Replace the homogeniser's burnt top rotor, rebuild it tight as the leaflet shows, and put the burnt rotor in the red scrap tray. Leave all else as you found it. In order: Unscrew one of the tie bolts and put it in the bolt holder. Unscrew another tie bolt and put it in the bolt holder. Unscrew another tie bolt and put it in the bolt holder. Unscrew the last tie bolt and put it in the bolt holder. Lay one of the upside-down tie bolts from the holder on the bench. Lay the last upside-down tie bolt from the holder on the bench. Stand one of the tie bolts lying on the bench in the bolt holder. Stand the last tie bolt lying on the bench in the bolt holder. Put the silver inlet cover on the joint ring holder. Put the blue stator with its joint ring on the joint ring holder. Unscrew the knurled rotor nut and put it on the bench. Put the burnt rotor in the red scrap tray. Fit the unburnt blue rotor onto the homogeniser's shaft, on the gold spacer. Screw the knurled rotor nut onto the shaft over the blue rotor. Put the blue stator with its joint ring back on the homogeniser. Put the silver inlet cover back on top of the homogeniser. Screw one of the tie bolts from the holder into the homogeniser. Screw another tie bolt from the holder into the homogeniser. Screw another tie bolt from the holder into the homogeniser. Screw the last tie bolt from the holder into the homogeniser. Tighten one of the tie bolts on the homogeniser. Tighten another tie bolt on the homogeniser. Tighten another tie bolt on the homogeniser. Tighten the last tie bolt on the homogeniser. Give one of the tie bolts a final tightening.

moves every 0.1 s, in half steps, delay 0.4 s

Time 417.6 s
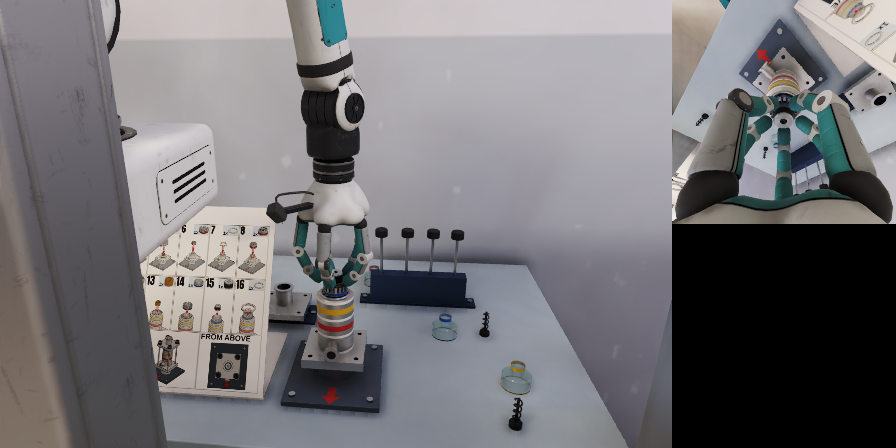C518 R499577431500600500510500600031t500476646i523493647m514519647r486519647l477493647e477419403

R499498497500398500500
R499498497500398500500
R499498497500396500500
R499498497502396501500
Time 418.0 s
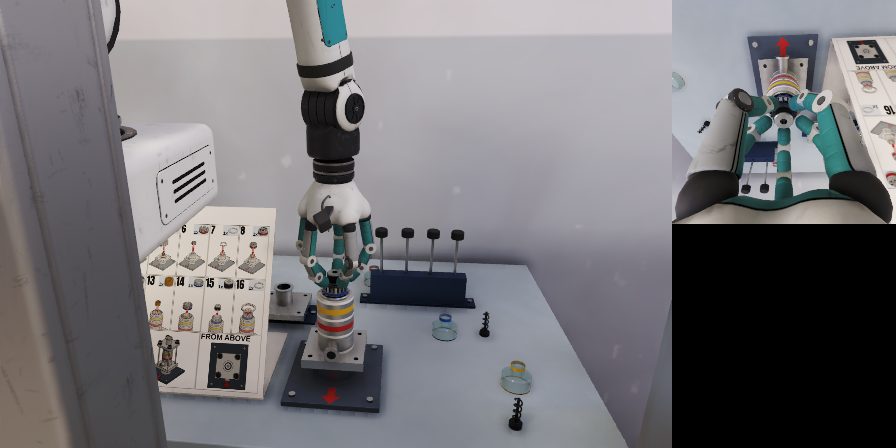C518 R499577431500600500438500578031t500476646i523493647m514519647r486519647l477493647e477419403

R499500497502396501500
R499500497500396500500
R501498498501396498500
R501498498501426498500
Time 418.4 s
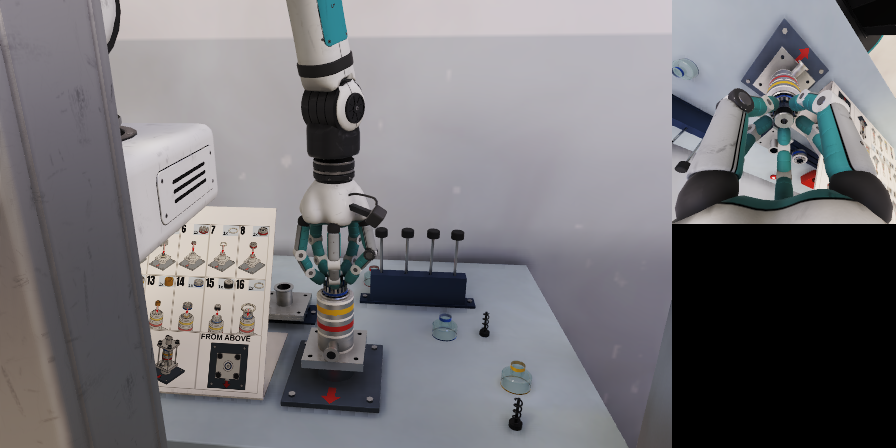C518 R499577431500600500401500513031t500476646i523493647m514519647r486519647l477493647e477419403

R499498497500468500500
hold
hold
Rm500499500r500499500l501500500
